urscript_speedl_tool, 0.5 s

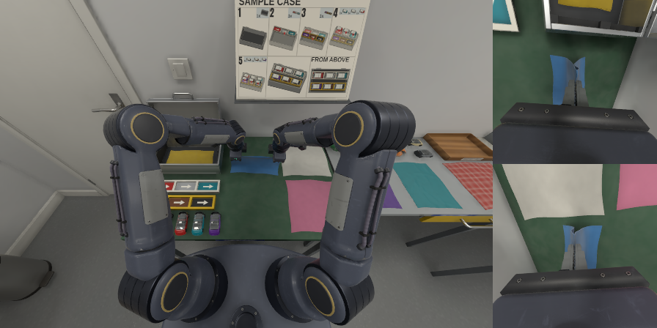R 141 611 515, 0 95 32, -3 32 -95, 2. L -42 608 522, 1 95 32, 4 -32 95, 2. Base. Head 0 52. Camera 705, 0 79 61, 100 0 0

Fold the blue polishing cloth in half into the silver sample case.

speedl(in_tool([0.003, 0.042, -0.136, 0.00, 0.00, -0.03]), a=5) # right
rq_move(255) # right
speedl(in_tool([-0.003, -0.047, -0.138, 0.01, 0.01, -0.02]), a=5) # left
rq_move(255) # left
set_base([0.000, 0.000, 0.000])
set_head([0.00, 0.00])
